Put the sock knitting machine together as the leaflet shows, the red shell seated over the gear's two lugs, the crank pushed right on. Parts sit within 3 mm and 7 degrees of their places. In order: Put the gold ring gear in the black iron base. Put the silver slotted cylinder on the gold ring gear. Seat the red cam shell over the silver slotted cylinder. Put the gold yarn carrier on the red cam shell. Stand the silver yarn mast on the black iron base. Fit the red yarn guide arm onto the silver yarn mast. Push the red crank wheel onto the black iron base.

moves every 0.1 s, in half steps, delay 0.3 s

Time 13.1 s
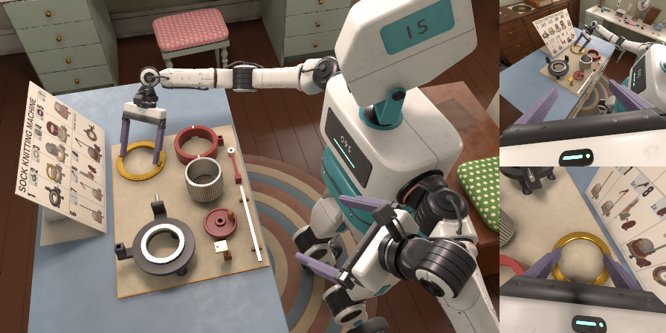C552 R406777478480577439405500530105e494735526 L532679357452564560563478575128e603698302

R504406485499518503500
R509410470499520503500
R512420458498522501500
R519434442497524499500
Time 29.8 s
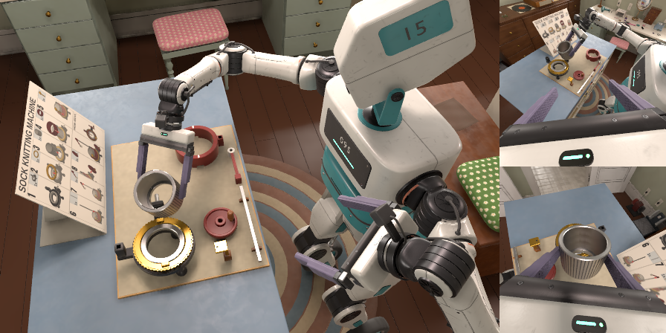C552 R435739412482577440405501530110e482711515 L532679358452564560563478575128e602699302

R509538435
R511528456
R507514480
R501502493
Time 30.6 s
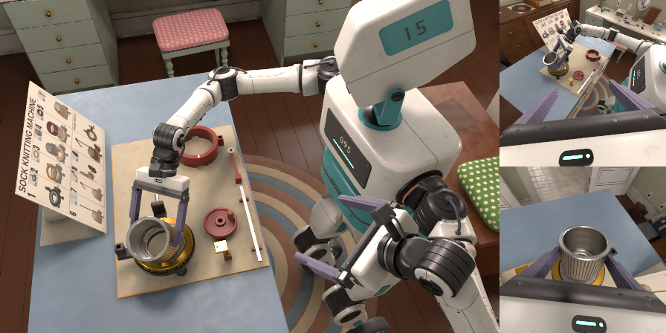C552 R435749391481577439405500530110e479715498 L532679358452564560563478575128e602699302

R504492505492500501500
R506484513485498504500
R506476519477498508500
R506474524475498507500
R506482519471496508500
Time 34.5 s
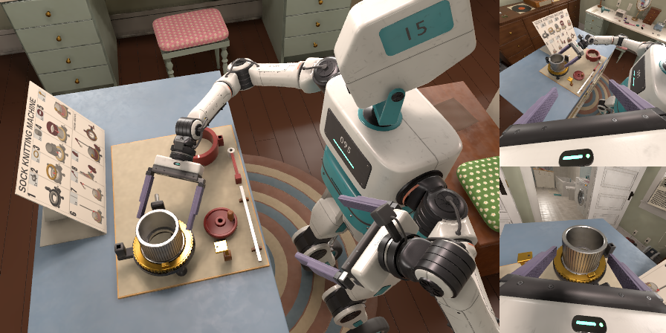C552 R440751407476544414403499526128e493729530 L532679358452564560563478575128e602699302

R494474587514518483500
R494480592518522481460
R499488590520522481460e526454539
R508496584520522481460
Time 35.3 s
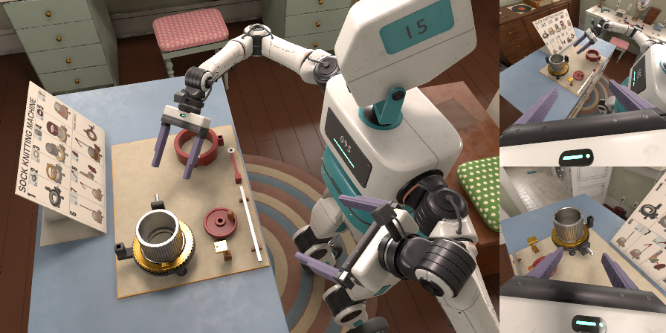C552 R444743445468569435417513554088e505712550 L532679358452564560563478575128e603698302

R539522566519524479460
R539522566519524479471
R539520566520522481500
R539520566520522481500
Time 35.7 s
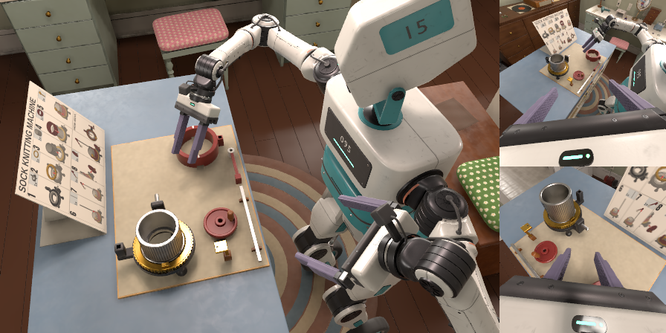C552 R451747458468580449429515568040e511708555 L532679358452564560563478575128e603698302

R542520567519524479500
R544520566519524479500
R542520567519524479500
R542520567521522478500
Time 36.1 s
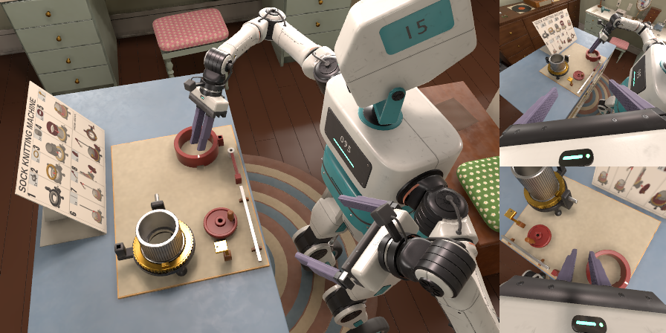C552 R460751473474591467445514582029e516705558 L532679358452564560563478575128e603698302

R544518566521522478500
R539524560520524481500
R533536551518524481500
R522544536516520482500
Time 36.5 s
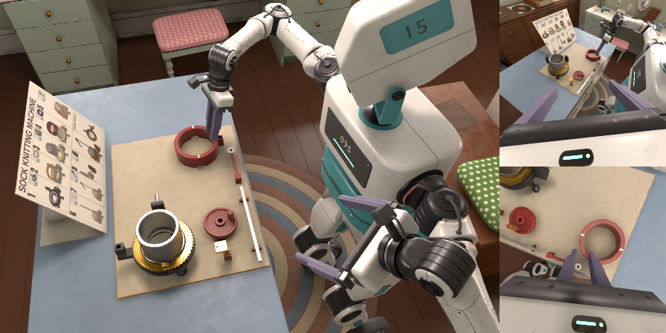C552 R471756489486598486465508593029e520703560 L532679358452564560563478575128e603698302

R511546519513514486500
R503536507509508492500
R501516502
R500502500502502499500
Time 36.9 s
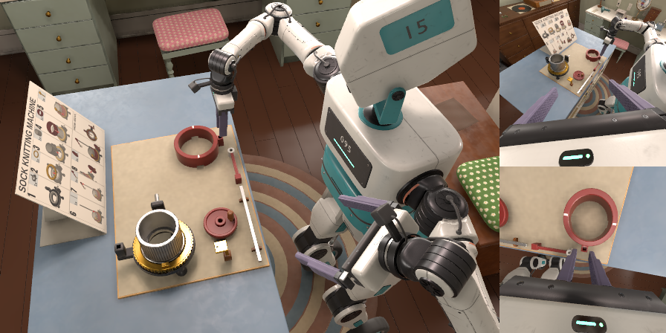C552 R475764495496600497477502597029e518704560 L532679358452564560563478575128e603698302

hold
hold
hold
hold
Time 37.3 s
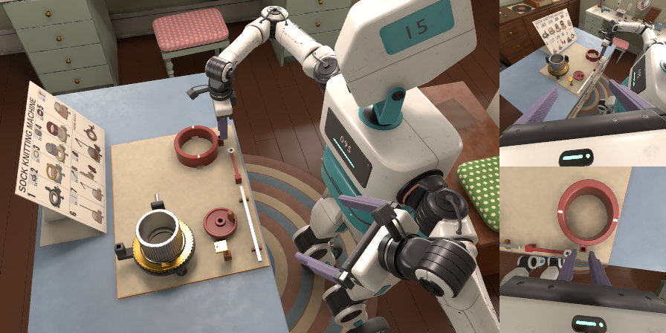C552 R475766496498600500480500598029e517706559 L532679358452564560563478575128e603698302

R497520499
R495542498
R495556498498498501500
R495556498
R494546501
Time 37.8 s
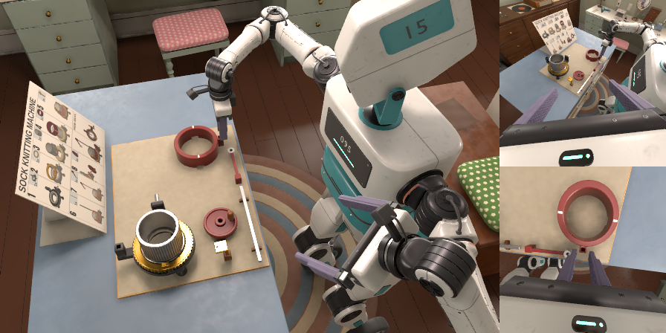C552 R474769496498600500479500598029e517706559 L532679358452564560563478575128e603698302

R493534499
R495518498
hold
hold
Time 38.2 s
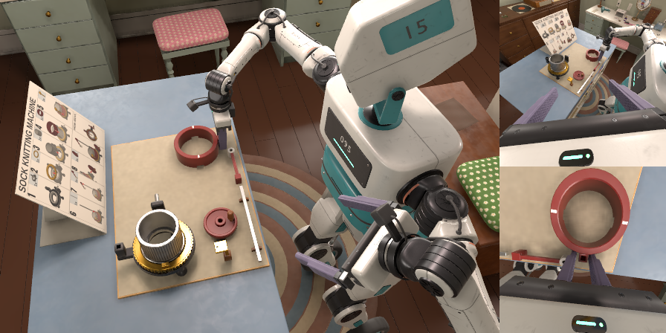C552 R473781496497600499479500598029e516708558 L532679358452564560563478575128e603698302

R497500499500500500470
hold
hold
R499500498
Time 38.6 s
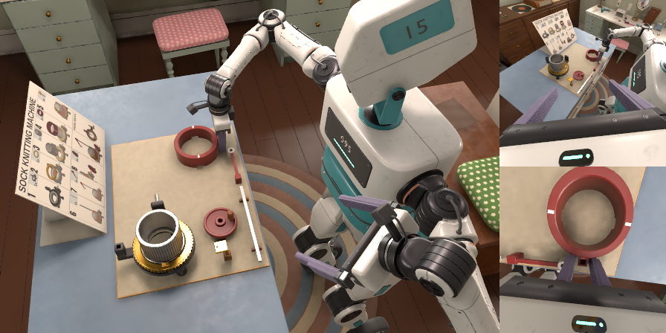C552 R473782495498600499479500598030e516708558 L532679358452564560563478575128e603698302

hold
hold
R499476498
R498450494
R490424476
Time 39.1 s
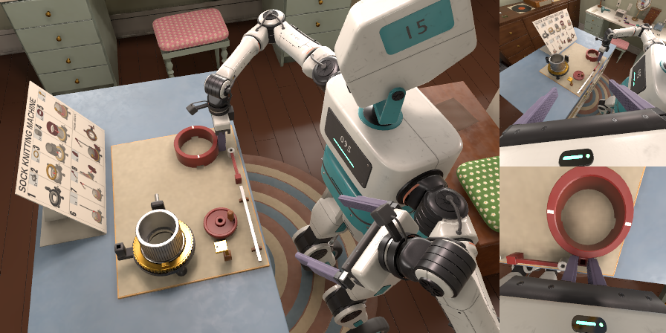C552 R473782495498600499479500598019e516708558 L532679358452564560563478575128e603698302

R487410455e464504476
R481418432e438510453
R476436414498498505500e426516434
R475448406e427516427
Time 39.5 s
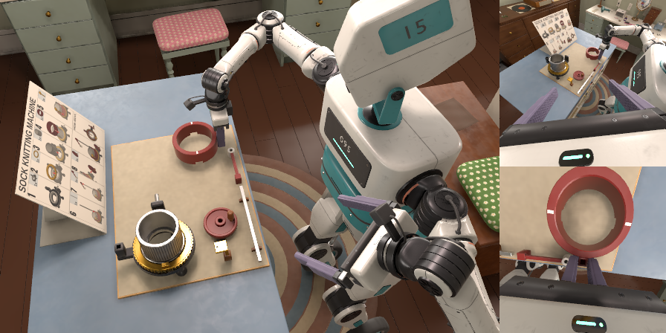C552 R472769491499600500479500598019e511709555 L532679358452564560563478575128e603698302

R475448406e432496423
R477448406e440470426
R477448406e448454424
R478448407498498505500e458440427 Le504498500
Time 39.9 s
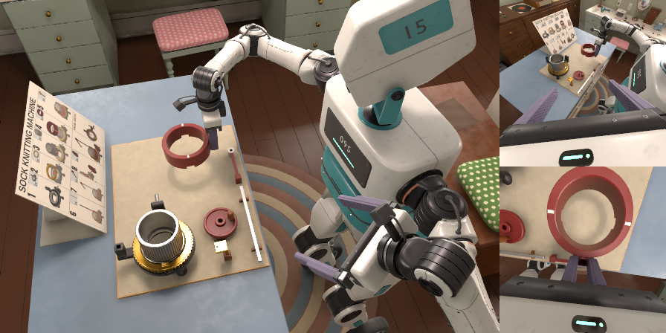C552 R467758474499600500478500598019e494711538 L531679358452564560563478575128e603698302

R478448407e468434431
R476448408497498508500e475438426
R478448407e481442421
R479452405e488444416
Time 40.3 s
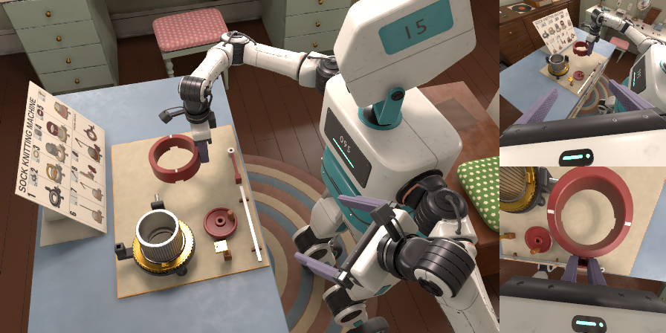C552 R462748454500600500477500597019e483699520 L532679358452564560563478575128e603698302

R481458401
R487470399
R495484398
R502498399499498507500
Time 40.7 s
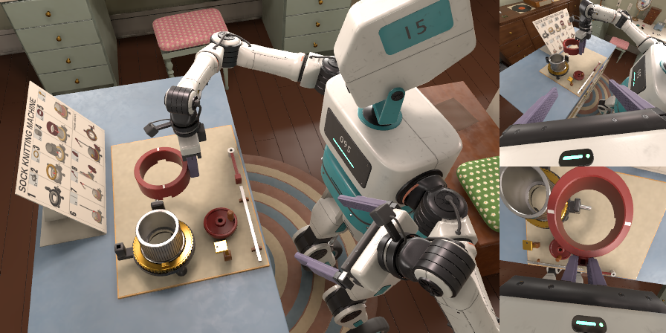C552 R457738433499600500477500597019e480688500 L532679358452564560563478575128e603698302

R506508404
R508514423
R508514447496500506500
R504506474
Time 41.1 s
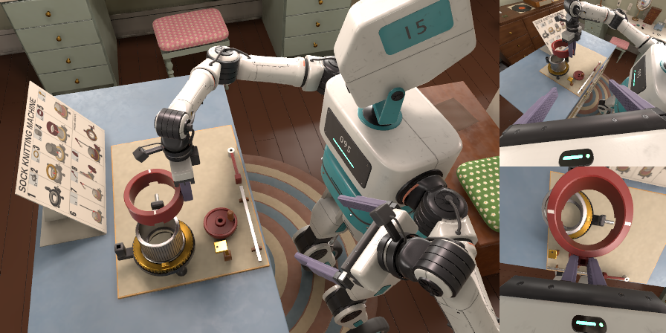C552 R457737411499600500476499597019e481687478 L532679358452564560563478575128e603698302

hold
R499496498
hold
R500494500498500505500
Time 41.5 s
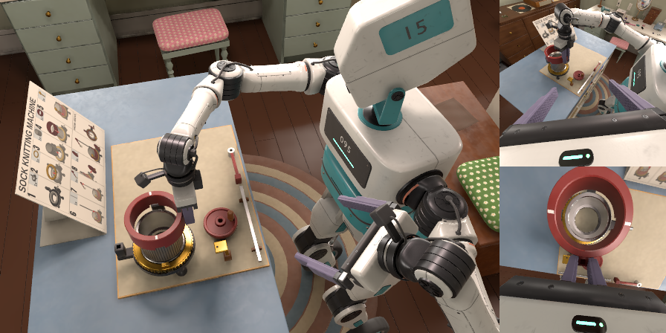C552 R458740401498600499476500597019e482688472 L532679358452564560563478575128e603698302

R498494501499500507500
R498494501
R500496500
R497504499499500507500
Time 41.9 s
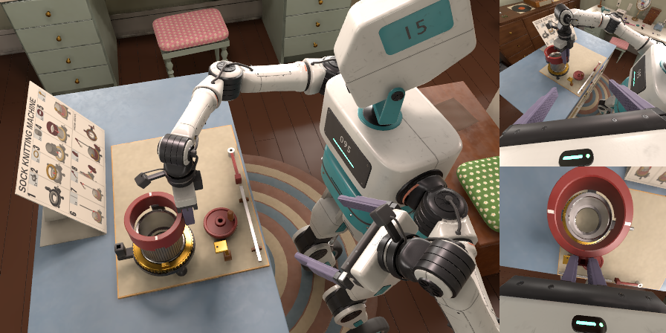C552 R458740401497600499476501597019e482688472 L532679357452564560563478575128e603698302

R496514500
R498516501
R498516501
R497524499
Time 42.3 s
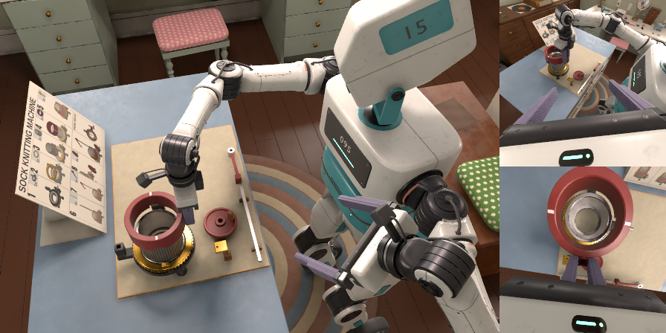C552 R458741401495600499476500597019e482689473 L532679358452564560563478575128e603698302

R500536500
R500544500
R499544498
R499544498
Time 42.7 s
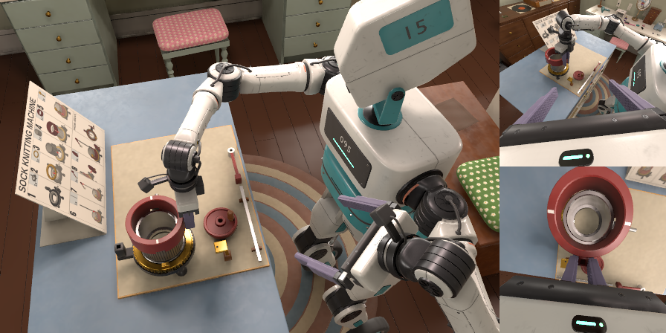C552 R458748401495600499476500597019e481692473 L532679358452564560563478575128e603698302

R500540500
R500528500
R499514498
R499508498
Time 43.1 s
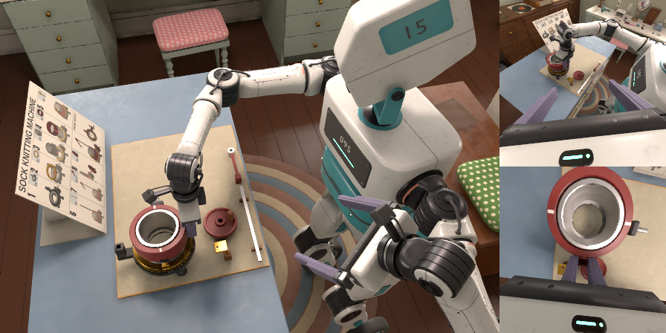C552 R458759401496600499476500597019e480698474 L532679357452564560563478575128e603698302

R500508500
hold
R498498501
hold
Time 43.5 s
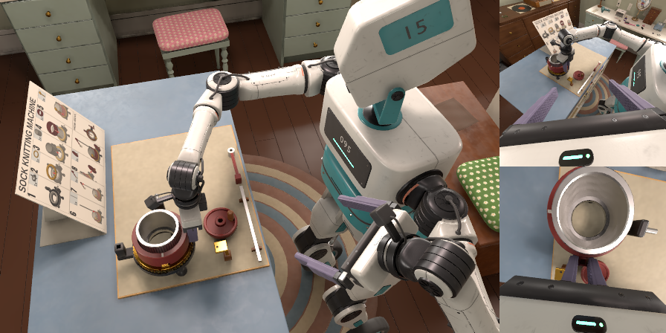C552 R458764401495600499476500597019e480700474 L532679358452564560563478575128e603698302

hold
R498502501500500500518
hold
hold
hold
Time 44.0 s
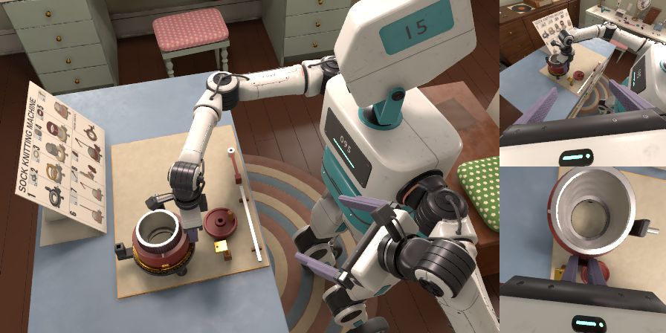C552 R458764401497600499476500597019e480700474 L532679358452564560563478575128e603698302

hold
hold
R504490500
R512468502
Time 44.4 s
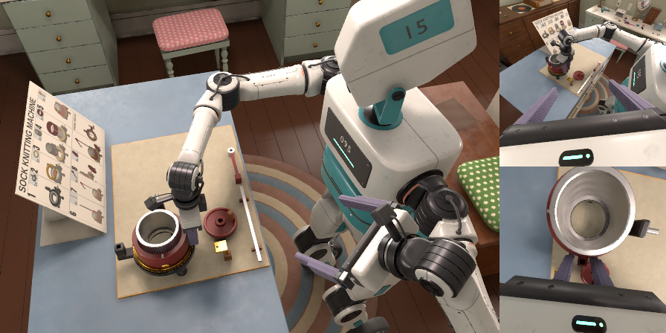C552 R458764401496600499476500597037e480700474 L532679358452564560563478575128e603698302

R526454504498500505500
R547452508497500512500
R565460505496500521513
R574470494493500529500
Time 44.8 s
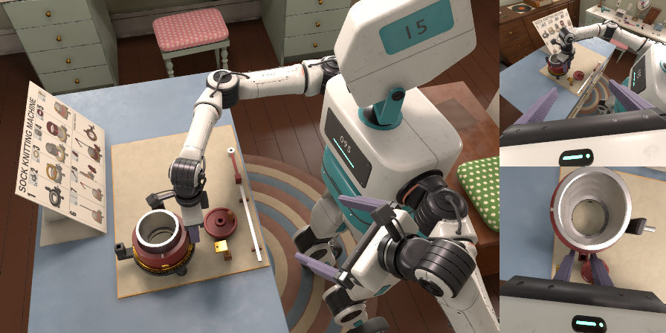C552 R462757402492600498476500597037e480697476 L532679358452564560563478575128e603698302

R574478479492500532500
R566484465492502532500
R549494462492502527500
R527508471493500520500
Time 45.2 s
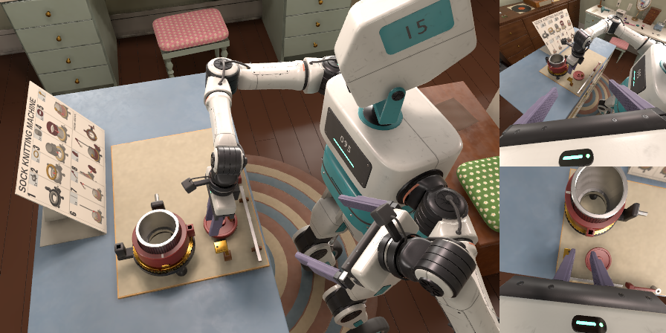C552 R477751399470595492476500597044e480691478 L532679358452564560563478575128e603698302

R509514485497500512500
R502510495
hold
hold
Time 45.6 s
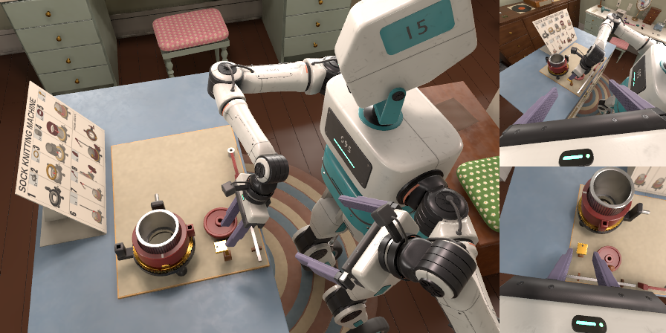C552 R482752394457589489477501597050e482689470 L532679358452564560563478575128e603698302

hold
R490518498
R481536495
R476548495
R476550495
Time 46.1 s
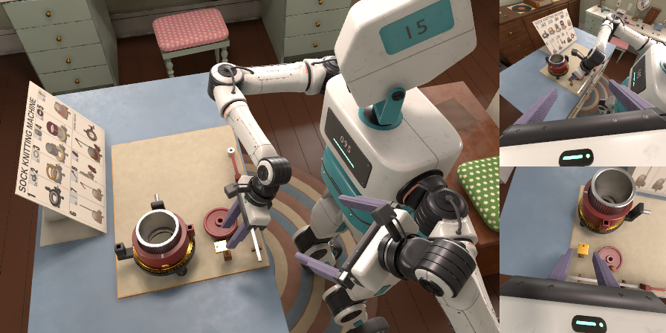C552 R482754393457590489477501597050e482690470 L532679358452564560563478575128e603698302

R481544495500502500500
R485532496
R492516497
hold
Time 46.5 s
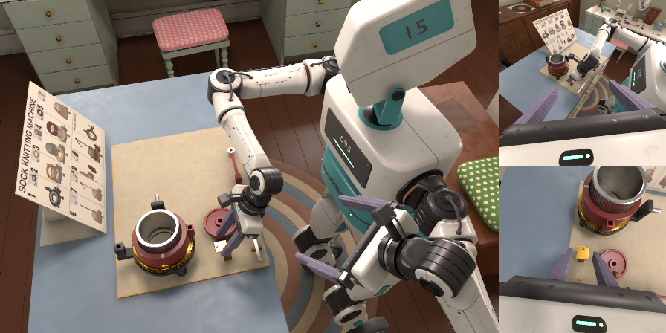C552 R477763392457590490477500597050e481695470 L532679358452564560563478575128e603698302

hold
R500498500500498500460
R500500500500500500460
R500500500500500500460
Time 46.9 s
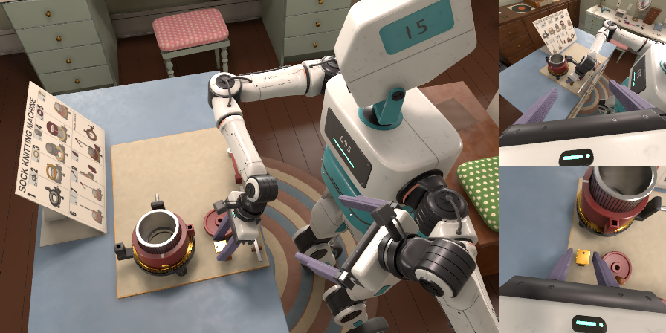C552 R476766392457590490478501597050e481697470 L532679358452564560563478575128e603698302

R500500500500500500460
R500500500500500500490
R500500500500500500490
R500500500500500500490
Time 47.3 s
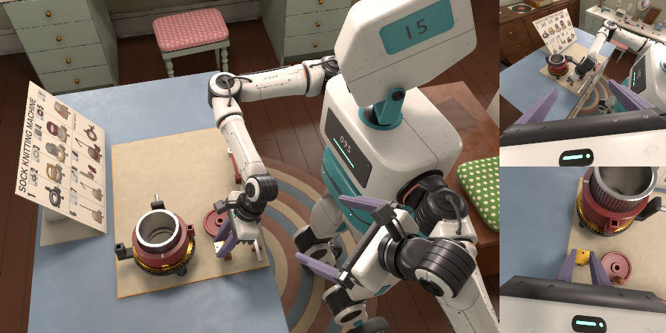C552 R476766392457590490477501597031e481697470 L532679358452564560563478575128e603698302

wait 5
R500480500e502482499
R500456500
R500434500
R496422502501500502500
R483414505
R469412509
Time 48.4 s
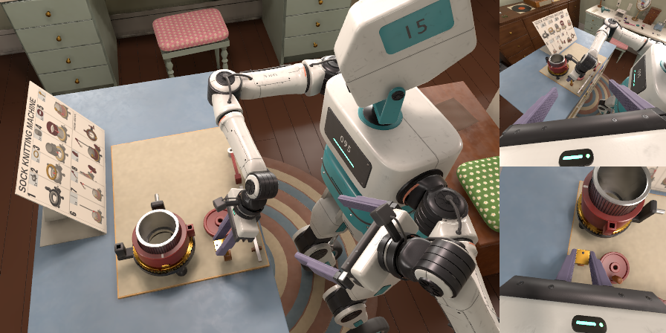C552 R476760392457590489477501597031e482692470 L532679358452564560563478575128e603698302

R452422514499500503500
R436436519
R427448523
R427460523499500503500
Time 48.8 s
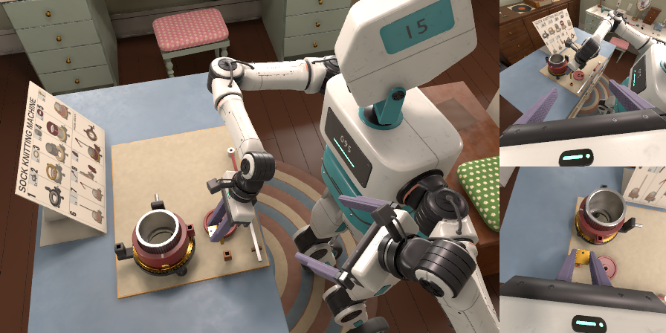C552 R471741393456589490477500597031e482683474 L532679358452564560563478575128e603698302

R444482517
R464502511
R482508503501500502500
hold
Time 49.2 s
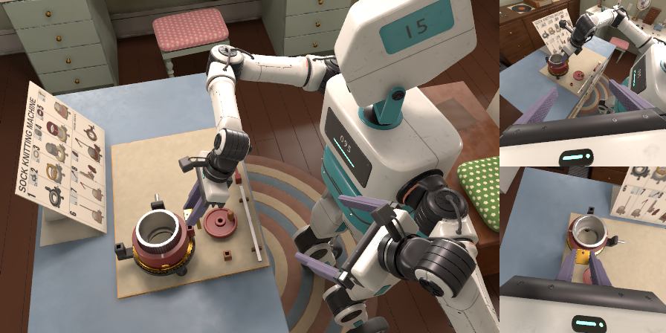C552 R456731398455589489477501597031e482681481 L532679358452564560563478575128e603698302

R500500500
hold
hold
hold
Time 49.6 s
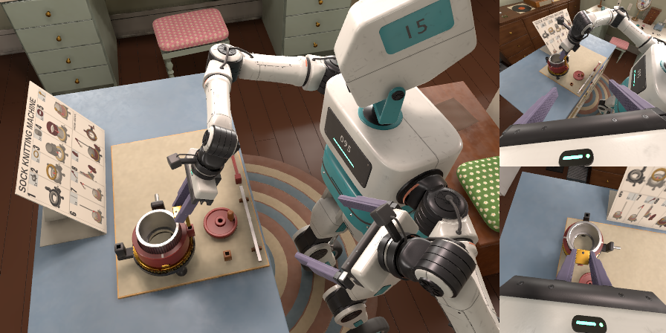C552 R452732399455588489477500597031e481682481 L532679358452564560563478575128e603698302

R503506501500498500500
R503512501
R503518501
R502520499
R500514500
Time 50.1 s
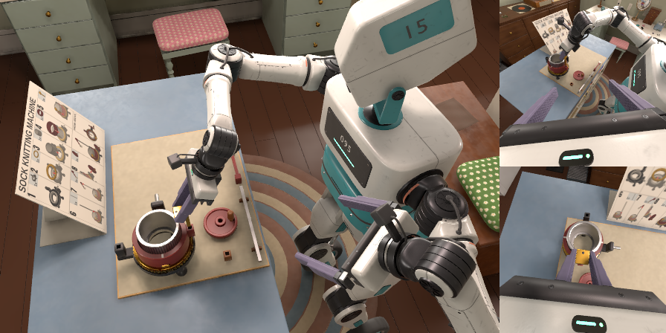C552 R452733399455588489476500597031e481683482 L532679358452564560563478575128e603698302

hold
hold
hold
R501508502501500502500
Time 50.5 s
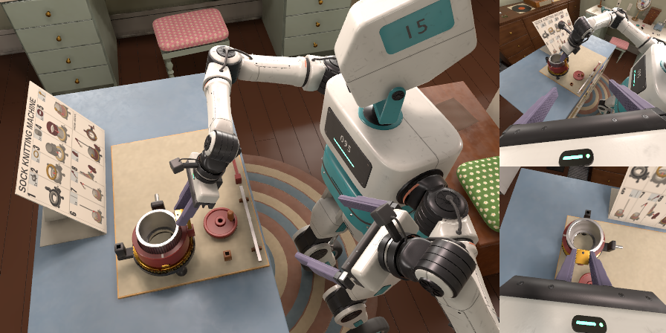C552 R453737399455588489476500597031e481684482 L532679358452564560563478575128e603698302

R501518502
R500524500
R500522500
R500516500
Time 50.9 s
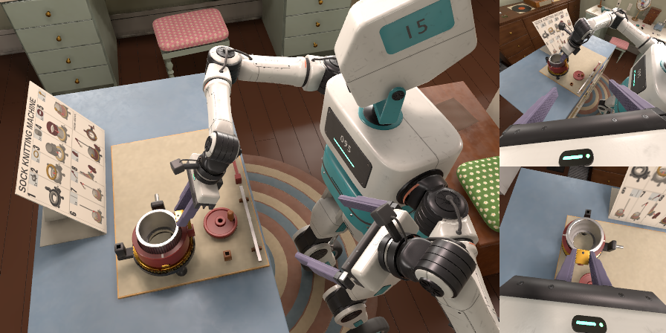C552 R453739399454588488476500597031e480685482 L532679358452564560563478575128e603698302

R501510502
hold
hold
hold
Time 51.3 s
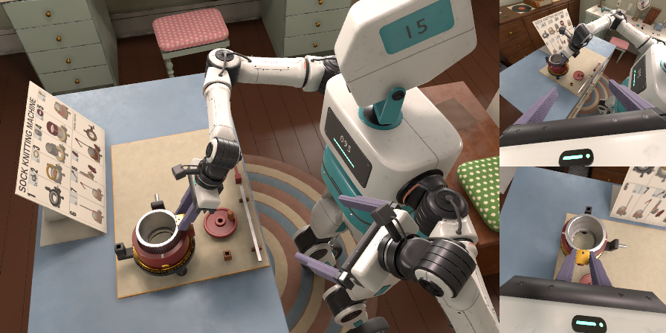C552 R453743399454588489476500597031e480687482 L532679358452564560563478575128e603698302

hold
hold
hold
R499498503
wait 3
R500500500500500500512
hold
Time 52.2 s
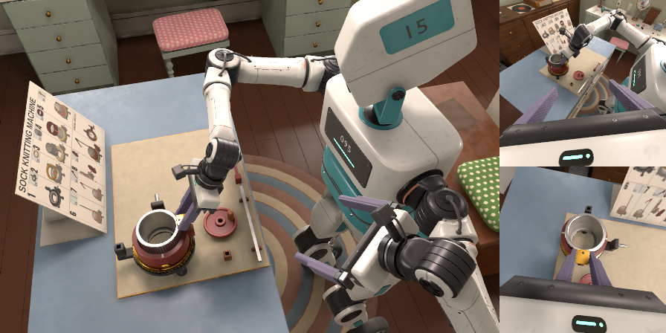C552 R452743400454588488476501597031e480687482 L532679358452564560563478575128e603698302

hold
hold
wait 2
R505490502
R516470506
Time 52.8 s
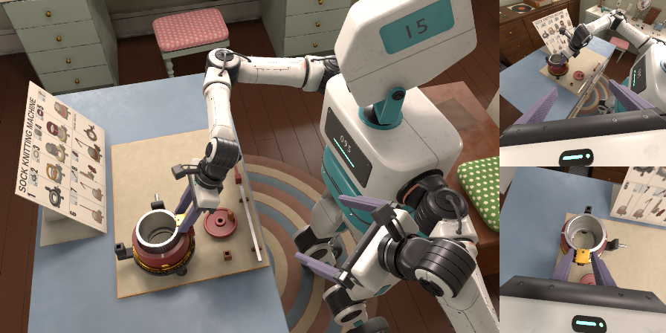C552 R452743400454588488476501597043e480687483 L532679358452564560563478575128e603698302

R532458508500494500500
R547462508498484501500
R554474509496474502500
R553488512497468503500e500492546
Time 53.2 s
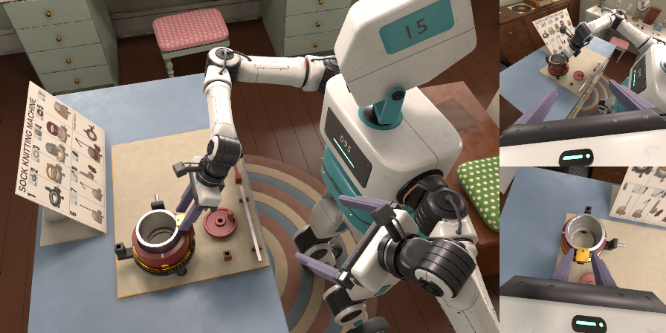C552 R455738400454588488476501597043e480684484 L532679358452564560563478575128e603698302

R551498513497464503483
R548508514496464502500
R540518518496464500500
R533524521496464502500
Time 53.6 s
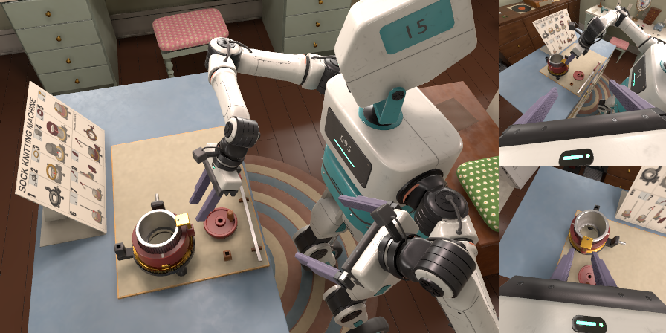C552 R466734403456586477456502590043e481683493 L532679358452564560563478575128e603698302

R528528520496464502500
R526530519496464502500
R527532521496464502500
R527534523494464502500
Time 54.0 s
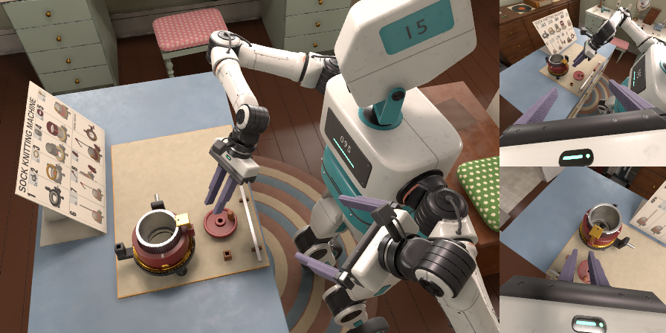C552 R475738407463585462433503574026e481689506 L532679358452564560563478575128e603698302

R527532523494464502500
R527532523496464502500
R527532523496466502500
R527534523496466502500
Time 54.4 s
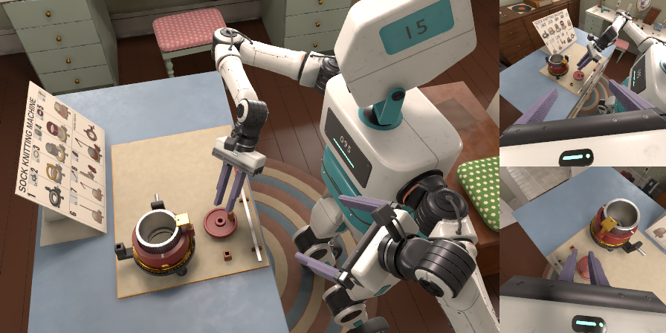C552 R481745411473582450415504553026e484696520 L532679358452564560563478575128e603698302

R528534525496464502500e527518554
R528532525494464502500
R527532523494464502500
R526536519496464502500
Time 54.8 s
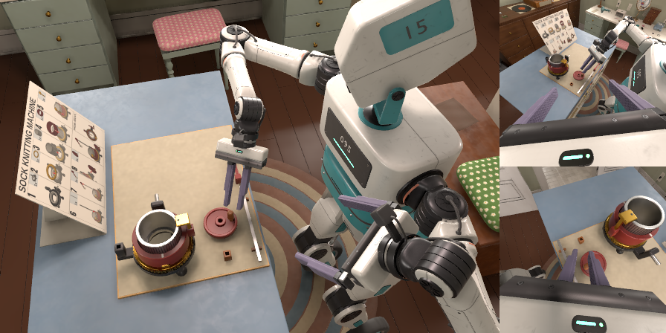C552 R487752416486580442404503528026e489702531 L532679358452564560563478575128e603698302

R523540514497464503500
R520546507497464503500
R516544497496468502500
R510536493496476502500
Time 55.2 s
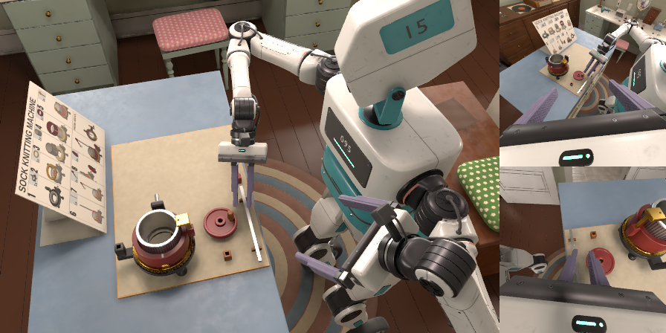C552 R494761421503578437400502498026e494706539 L532679358452564560563478575128e603698302

R506524493498486501500
R503512497500494500500
hold
hold
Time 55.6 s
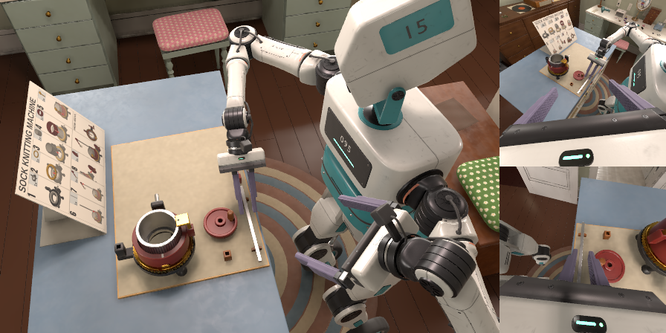C552 R496768421513577437402500480026e493710537 L532679358452564560563478575128e603698302

hold
R502512490
R506528478501498502500
R509538470
